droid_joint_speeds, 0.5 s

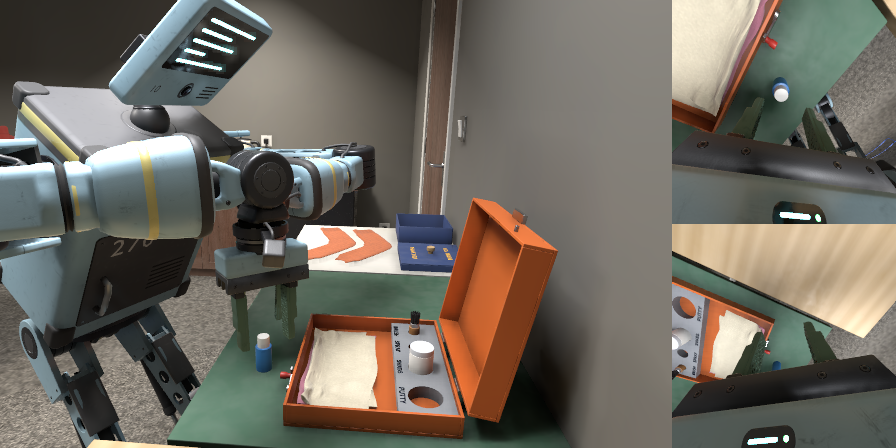R joints 130 33 -93 99 -85 91 -88, 526 -149 181, 6 -3 -100, -45 -89 0, 54. L joints 123 18 -95 116 91 -81 55, 382 5 110, 0 -7 -100, -68 -73 5, 55. Torso joints 374. Base. Camera 877 -565 476, -49 83 -25, 86 51 2

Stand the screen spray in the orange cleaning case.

[0.00, 0.00, 0.00, 0.00, 0.00, 0.00, 0.00, 0.51, 0.02, -0.14, -0.03, -0.14, 0.03, -0.09, 0.04, 0.49, 0.000, 0.000, 0.000, 0.000]
